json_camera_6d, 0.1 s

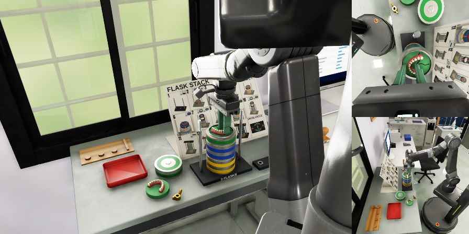R 163 37 946, 7 88 47, -37 -42 83, 24. Camera 684, -7 -88 -48
{"arm": {"position": [0.163, 0.037, 0.946], "rotation": [-0.928, 0.229, -0.293, -0.366, -0.417, 0.832], "gripper": 0.024}}

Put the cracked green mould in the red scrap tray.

{"arm": {"position": [0.163, 0.044, 0.950], "rotation": [-0.929, 0.224, -0.296, -0.366, -0.427, 0.827], "gripper": 0.012}}
